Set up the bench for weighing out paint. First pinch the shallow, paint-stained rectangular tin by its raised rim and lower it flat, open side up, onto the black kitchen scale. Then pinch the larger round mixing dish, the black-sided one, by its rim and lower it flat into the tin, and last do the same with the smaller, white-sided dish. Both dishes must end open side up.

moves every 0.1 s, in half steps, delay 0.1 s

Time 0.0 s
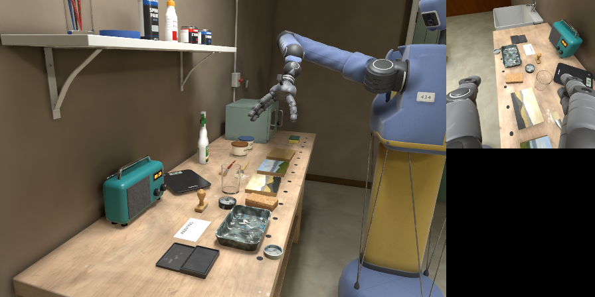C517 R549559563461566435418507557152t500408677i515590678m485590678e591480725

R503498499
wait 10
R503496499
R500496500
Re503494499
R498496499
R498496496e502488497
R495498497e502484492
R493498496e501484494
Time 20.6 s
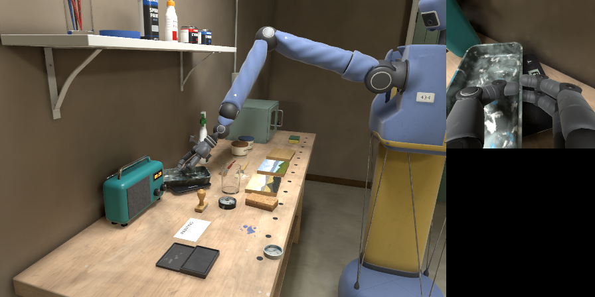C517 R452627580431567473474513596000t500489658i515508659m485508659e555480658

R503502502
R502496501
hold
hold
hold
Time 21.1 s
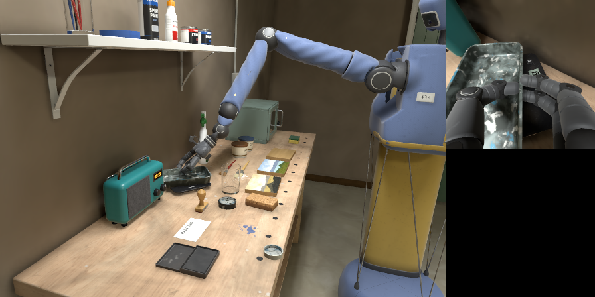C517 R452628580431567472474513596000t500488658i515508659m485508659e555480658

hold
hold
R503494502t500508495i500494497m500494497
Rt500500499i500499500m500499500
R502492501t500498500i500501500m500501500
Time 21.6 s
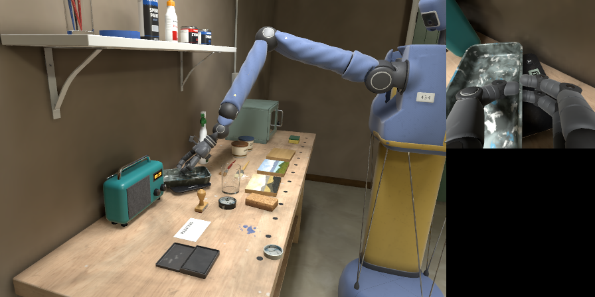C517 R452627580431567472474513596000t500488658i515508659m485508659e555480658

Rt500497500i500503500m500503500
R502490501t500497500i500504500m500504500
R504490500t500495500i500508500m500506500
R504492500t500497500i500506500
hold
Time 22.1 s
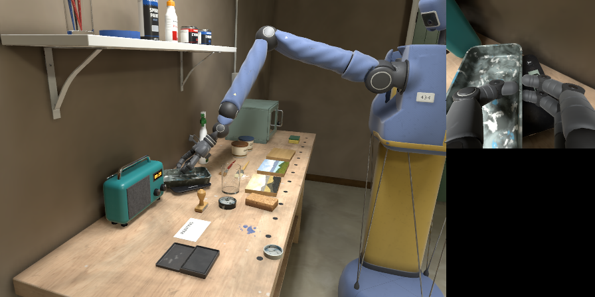C517 R452626580431567472474513596006t500483658i515512660m485512659e555479658

hold
Rm500501500
R502492501
R503472502
R504446500t500498500i500502500m500503500
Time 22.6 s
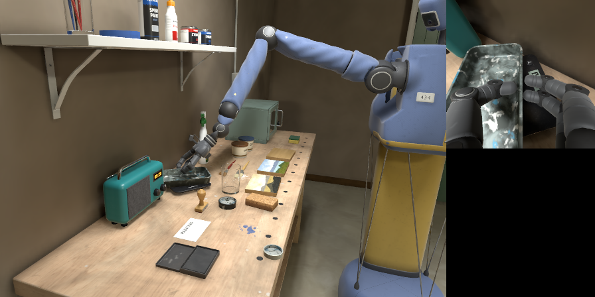C517 R452626580431567472474513596012t500482658i515516660m485516660e555479658

R509418492502504501500
R517404482504510500500
R536412461505514499500i500501500
R553430440506516497500
R565452426506518497500
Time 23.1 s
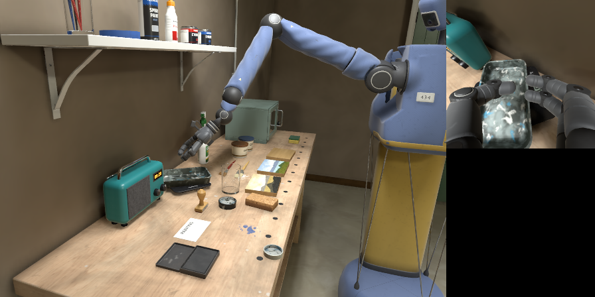C517 R456608576430568477479511597016t500480658i515518660m485519660e560464655

R570464422506520497500e489504443
R572474422506520497500e485508425
R574478418508520498500e481522425
R571480423507518499500e482524418
R566482429505518499500
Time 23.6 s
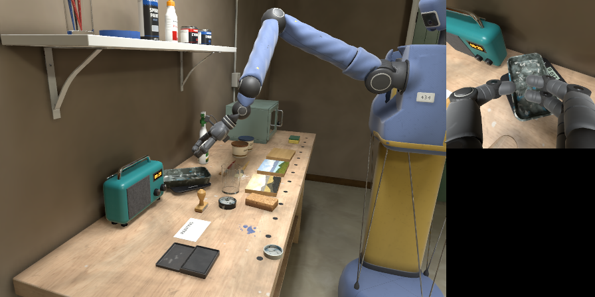C517 R474599557429570493496506600016t500480658i515518660m485519660e559462641

R564482428505518499500e497504392
R569482424506518497500e503502377
R572484422506518497500
R574488418505518499500
R574506422507520499500
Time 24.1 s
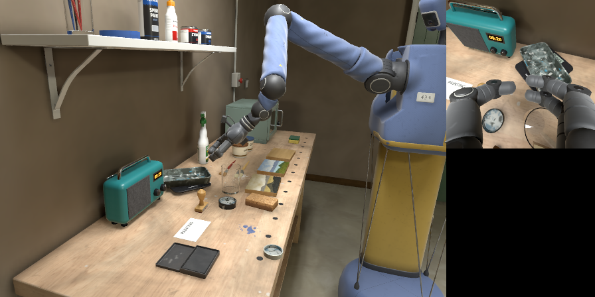C517 R491596537430571507512501599016t500480658i515518660m485519660e561461613

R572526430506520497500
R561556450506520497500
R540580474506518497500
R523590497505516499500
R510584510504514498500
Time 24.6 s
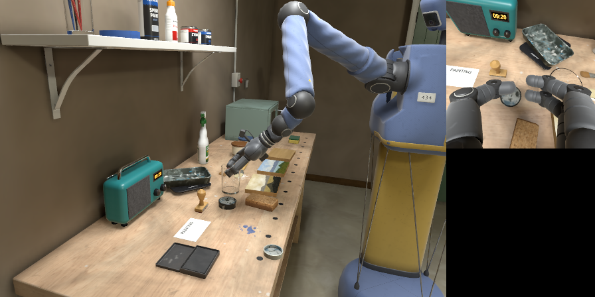C517 R508607522434571524529495596016t500480658i515518660m485519660e568466577

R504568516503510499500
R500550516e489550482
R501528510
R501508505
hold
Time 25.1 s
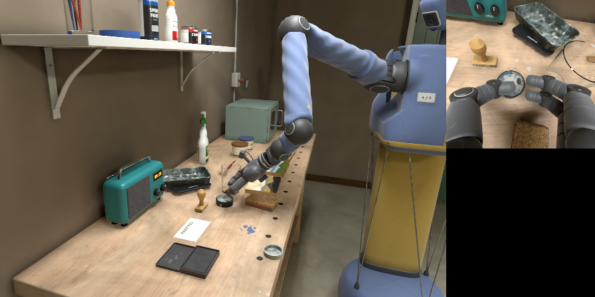C517 R508624525436571530536492593016t500480658i515518660m485519660e568478568

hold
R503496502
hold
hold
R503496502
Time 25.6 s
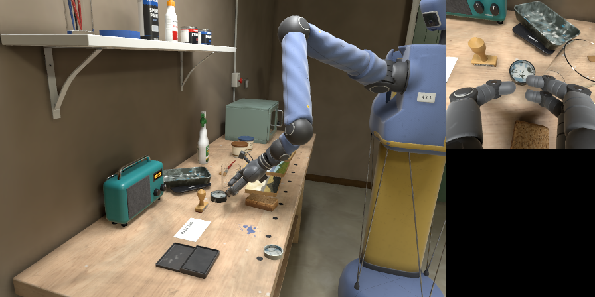C517 R508624525436571530535493593016t500480658i515518660m485519660e568478569

hold
R503496502
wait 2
R500496500497508498500
R499494497493518496500
R497492494490526497500
R498492492488532498500
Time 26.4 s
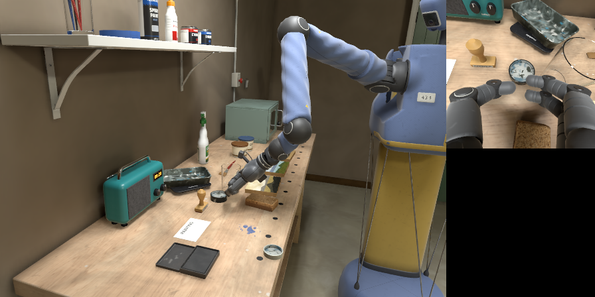C517 R508624525439573532541494591016t500480658i515518660m485519660e567478569

R497492494486536497500
R496492495487538495500
R496494495487538495500e504514484
R495494497486536497500e506510481
R496494500486536497500
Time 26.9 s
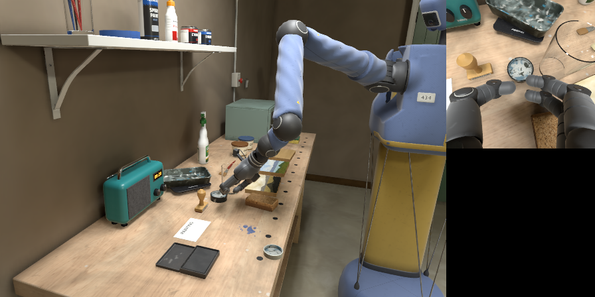C517 R507624523454579540568502574016t500480658i515518660m485519660e567481568

R496496502487538495500
R496498507487538495500e498516496
R497498510486536497500e499508497
R500496509486536497500
R501496510485536494500
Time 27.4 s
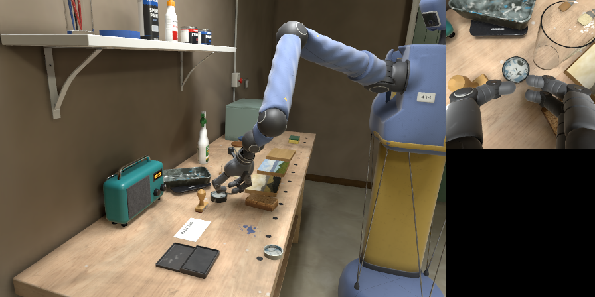C517 R506624524471586543588506547016t500480658i515518660m485519660e566482568

R501498510485538494500e490516510
R500500509486538497500e494510506
R501498507486536497500
R501498510487536495500
R500498512487538495500e487516523
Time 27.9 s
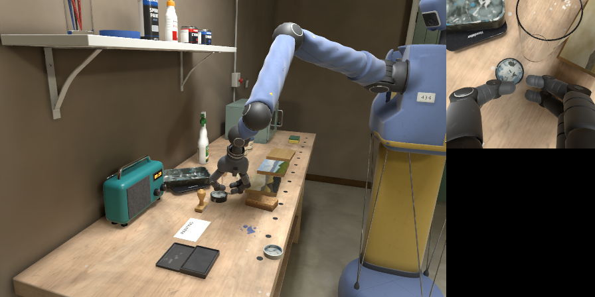C517 R506625526489592538599506514016t500480658i515518660m485519660e563484574

R501500510487536495500e488514521
R501498510486534497500e484516528
R502496508488530498500e482520531
R502496508490524497500
R503498506493516496500
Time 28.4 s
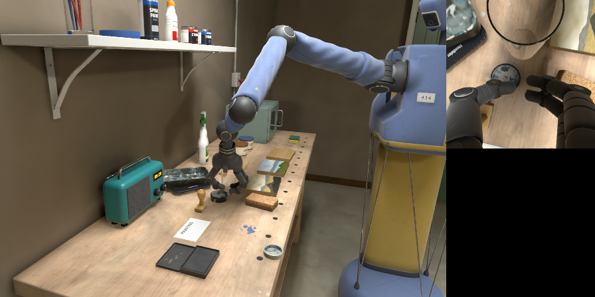C517 R506625528503596528598502482016t500480658i515518660m485519660e558485584

R503500506497510498500
hold
hold
hold
R502500504
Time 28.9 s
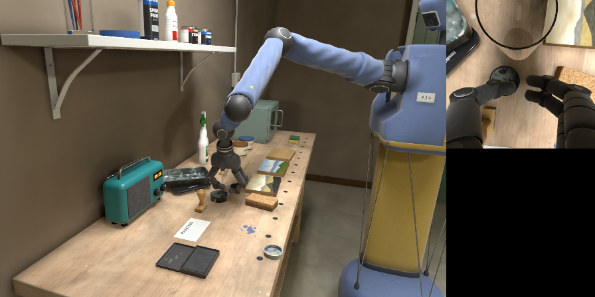C517 R506626528507597525596500474016t500480658i515518660m485519660e557486588

R501504505
R501508505
R501508503499498502500
R502508501
R503506502
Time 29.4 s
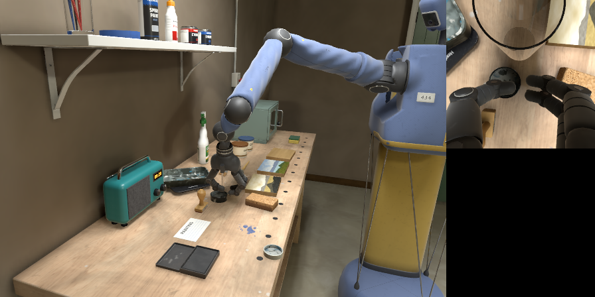C517 R505628529506597525597500475016t500480658i515518660m485519660e556488588

R503506502
R502508504
R502508504
R503508502
R503508502
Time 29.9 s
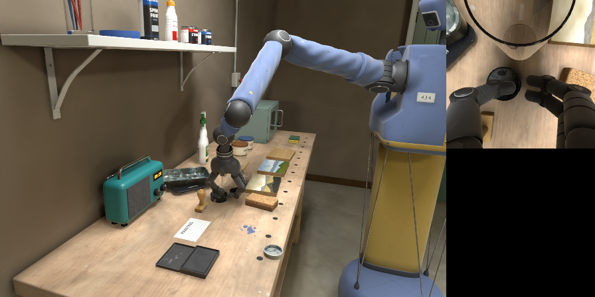C517 R505631529506597525597500475016t500480658i515518660m485519660e556489588

R503508502
R502506501
R502506501
R503508502
R503496502
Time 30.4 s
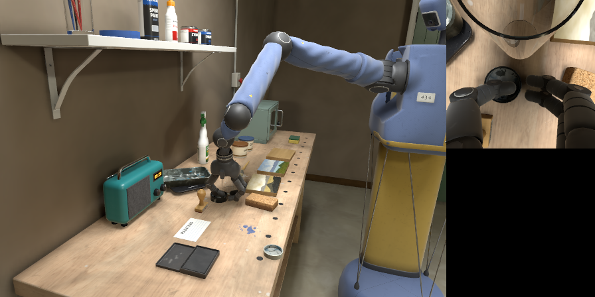C517 R505634529506597525597500475016t500481657i515518660m485519660e556491587

Rt500499502
Rt500499502
R503496502
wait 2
Rt500504501i500496500m500496500
Ri500495500
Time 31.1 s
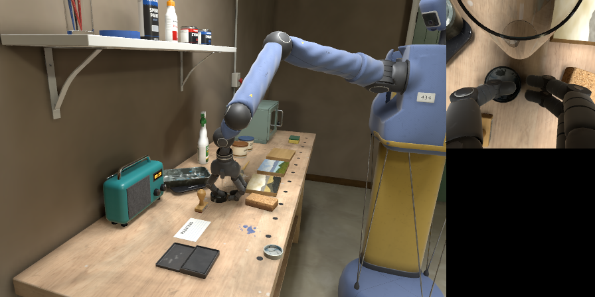C517 R505633529506597525597500475016t500480658i515518660m485519660e556490587

Rt500504500m500495500
Rt500503500i500495500m500495500
Rt500503500i500495500m500495500
Rt500503500i500495500m500495500
Rt500503500i500495500m500495500
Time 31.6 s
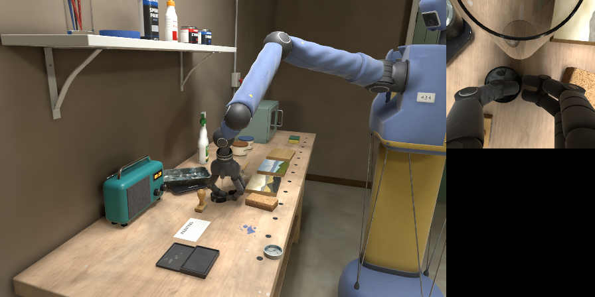C517 R505633529506597525597500475003t500486658i515511660m485512660e556490587

Rt500503500m500496500
Rt500503500
Rt500501499i500498499m500498499
Rt500507495i500493495m500494496
Rt500512491i500488492m500489493
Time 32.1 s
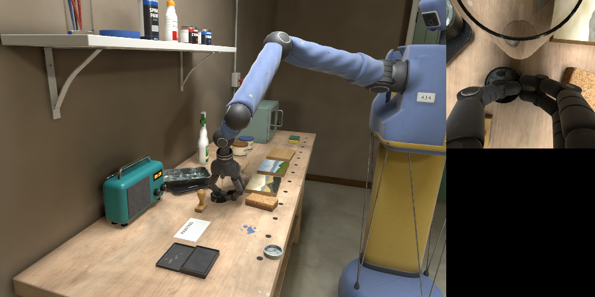C517 R505633529506597525597500475000t500489658i515508660m485508660e556490587

Rt500510494i500491495m500492495
R503492502t500511494i500490494m500491495
R503480502501500498500
R500464500
R496446495499492497500i500489494
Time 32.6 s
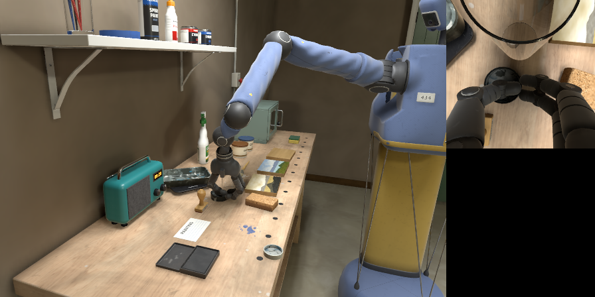C517 R505631529507597525597500475000t500490658i515508660m485508660e556490587

R492430493499482497500
R486418492499472497500
R479412493501466498500
R467414502502462501500
R456420512502462501500t500512492i500488492m500489493
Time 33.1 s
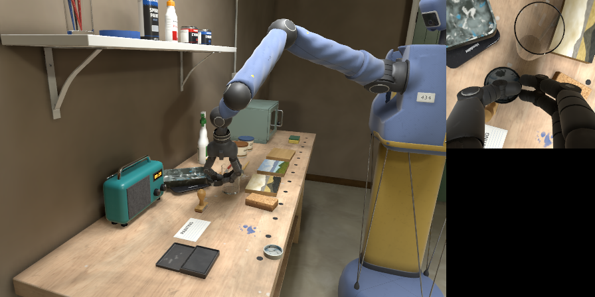C517 R501613527504597525600497496000t500490658i515508660m485508660e560479586

R442438529500462500500t500511493i500489493m500490494
R434456543500462500500t500513492i500487492m500488493e502494501
R430480554502462501500t500514490i500486491m500487492e495508509
R430498559501462503500t500515489i500485490
R433510561501460503500t500516489i500484490m500486491
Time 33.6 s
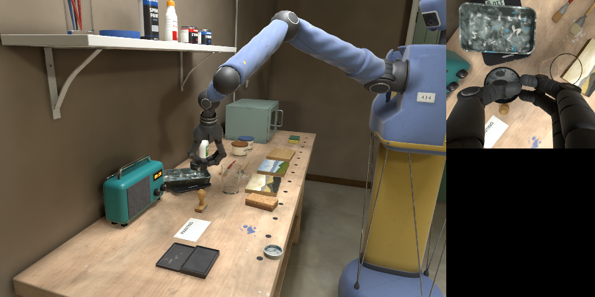C517 R484602536495597525595497531000t500490658i515507660m485507660e562471588

R435516562499460502500
R437520563499462502500
R437522563499462502500
R437524563501460503500
R438526561499462502500
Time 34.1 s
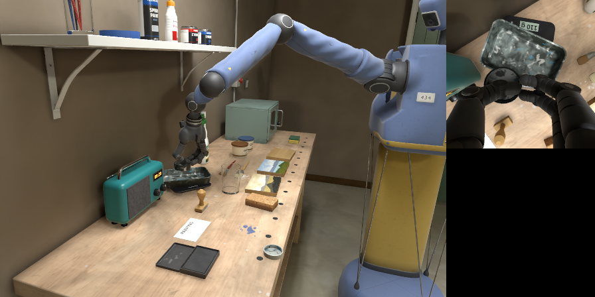C517 R465607552487597522578497562000t500490658i515507661m485507660e559473595

R444528553499464502500
R453530547499470502500
R470532533499482502500
R483530522499492502500
R493518512t500515491i500485491m500487492
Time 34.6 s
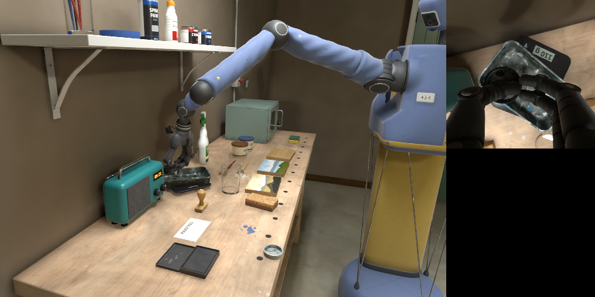C517 R452616563482597518560497580000t500490658i515507661m485507660e556478600

Rt500511493i500488493m500489494
hold
R504494500499500502500
hold
hold
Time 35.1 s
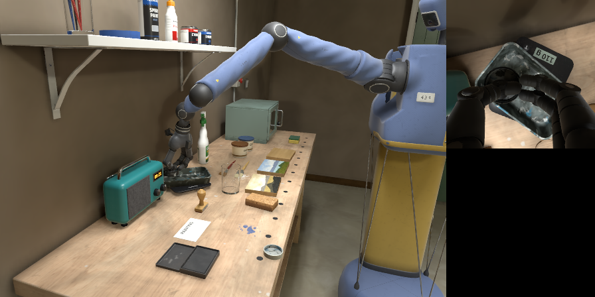C517 R451618564481597517560498580000t500489658i515507661m485507660e555480601

hold
R503496502
hold
R504494500
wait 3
R503498499
R503502499
R504506498
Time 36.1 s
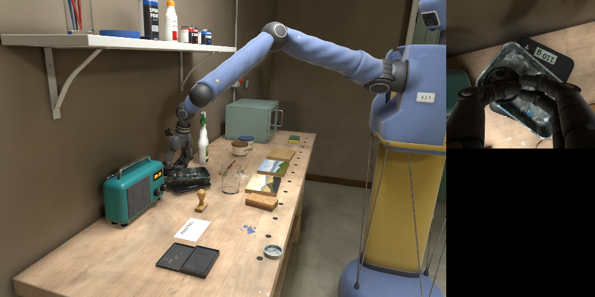C517 R451618563481597517560498580000t500489658i515507661m485507660e555480601

R505508499
R505506499499498502500
R504506500
R503506502
R503508502
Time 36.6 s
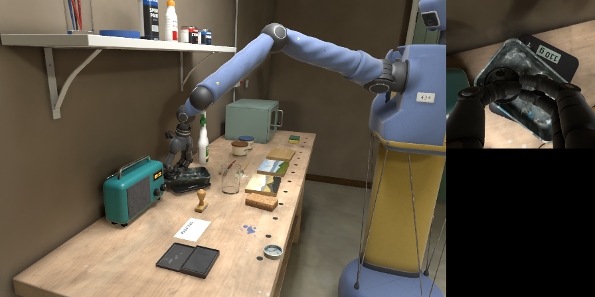C517 R451621563480597517559498581000t500489658i515507661m485507660e555482601

R503506499
R503506499
R503506502
R503506502
R503506502
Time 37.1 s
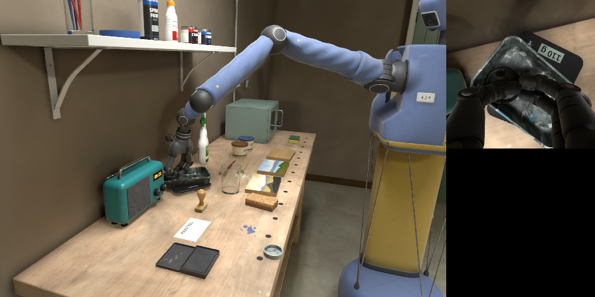C517 R451624562480597517559498581000t500489658i515507661m485507660e554484600

R503508502
R503508502
R503506502
R503506502
R503506502
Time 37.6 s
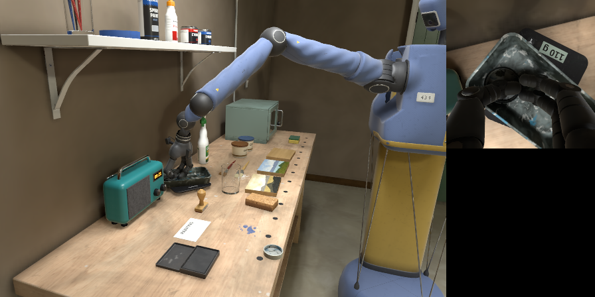C517 R451627562480597517559498581000t500489658i515507661m485507660e554486600

R503494502t500512493i500487492m500489493
Rt500513492i500487491m500488492
R503496502
hold
hold
